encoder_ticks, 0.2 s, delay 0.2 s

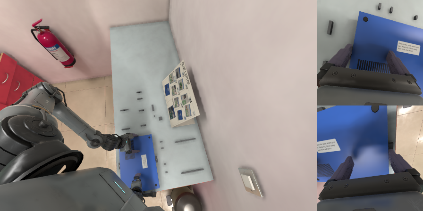R joints -27 15 -76 96 51 -55 -114, 6 20 53, 10 12 -99, -63 -76 -16, 94. L joints 11 59 -103 107 28 -23 -138, 162 200 54, 39 -38 -84, -63 -78 6, 94. Torso joints 648. Base. Head 41 69. Camera 202 36 955, 27 24 -93, 65 -76 0
1739,2219,1183,3144,2627,1424,752,94,2173,2716,878,3260,2366,1790,479,94,648,0,0,2048,2511,2831

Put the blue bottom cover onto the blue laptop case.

1739,2223,1199,3137,2583,1440,776,94,2170,2706,877,3244,2358,1802,488,93,648,0,0,2048,2512,2831
